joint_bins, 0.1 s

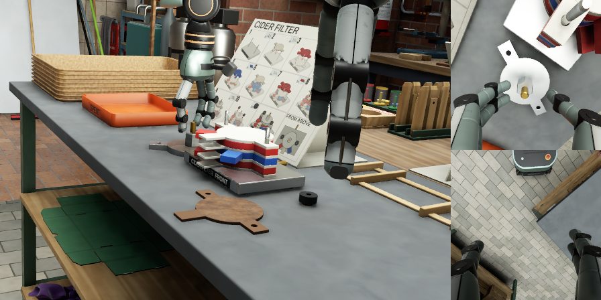R joints 43 -17 72 -13 -115 -84, 599 -108 230, 0 0 -100, 0 100 0, 126, tips 0 -75 146, 12 74 147, -12 74 147. L joints -12 60 82 62 -74 62, 362 582 64, 0 0 -100, -35 -94 0, 54, tips 0 40 145, 12 -31 147, -12 -32 147. Torso joints 813. Base. Camera 572 -516 317, -12 96 -27, 99 15 9

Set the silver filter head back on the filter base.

128 128 128 128 128 128 255 128 128 128 128 128 128 128 128 128 128 128 128 128 128 128 83 128 127 128 128 131 127 128 131 127 128 128 128 128
